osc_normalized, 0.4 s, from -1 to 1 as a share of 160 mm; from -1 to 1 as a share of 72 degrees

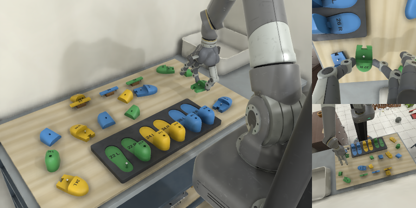R 537 -311 95, 1 0 -100, 99 -13 1, 43, tips 0 -34 176, 30 106 170, 0 32 178, -30 103 173. Base. Camera -168 576 781, 60 -54 -59, -64 -76 3

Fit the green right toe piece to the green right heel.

[-0.094, 0.655, 0.171, 0.002, 0.002, 0.334, 0.62, 0.000, 0.000, 0.000, 0.000, -0.037, 0.016, 0.000, 0.000, 0.000, 0.000, 0.000, 0.000, 0.000, 0.000, 0.000]
